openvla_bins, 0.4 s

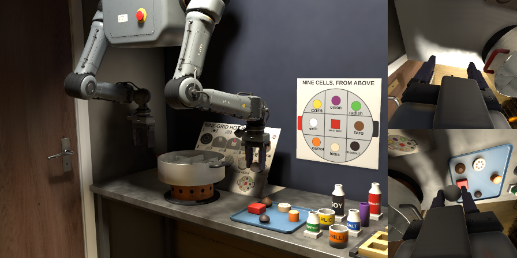R 229 135 1600, 3 99 14, 77 7 -64, 43. L -220 64 1911, 3 99 15, 74 8 -66, 80. Base. Camera 540, -3 -99 -15

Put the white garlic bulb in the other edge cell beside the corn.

70 93 161 128 130 128 102 128 128 128 128 128 128 216 128 128 128
